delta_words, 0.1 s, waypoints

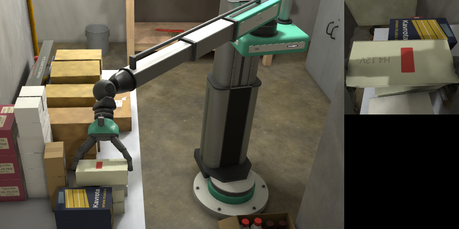R -170 861 976, 6 62 -79, -100 0 -7, 126, tips 18 -81 142, 18 81 142, -18 81 142, -18 -81 142. Camera 1962, 2 56 83, 100 -4 0

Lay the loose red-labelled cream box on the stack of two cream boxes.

R left 2 down 1 near 2 ccw 3t500507503i500488505m500489505r500514505
